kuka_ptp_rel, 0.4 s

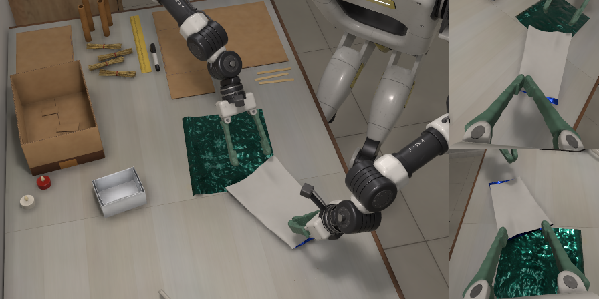R joints 129 41 -115 122 -28 -21 -79, 570 -83 91, 37 55 -75, 83 -56 0, 80. L joints 124 22 -106 55 -58 45 -150, 705 134 91, -14 -63 -77, -98 21 0, 0. Torso joints 331. Camera 1562 523 1422, -55 -38 -75, -55 84 -3

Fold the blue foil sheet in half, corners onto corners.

R: PTP_REL {A1 -2.60, A2 8.79, A3 -1.46, A4 7.13, A5 2.16, A6 -12.21, A7 3.61}
L: PTP_REL {A1 0.05, A2 0.02, A3 0.04, A4 0.08, A5 -0.02, A6 -0.04, A7 0.04}
L: GRIP(0.4)
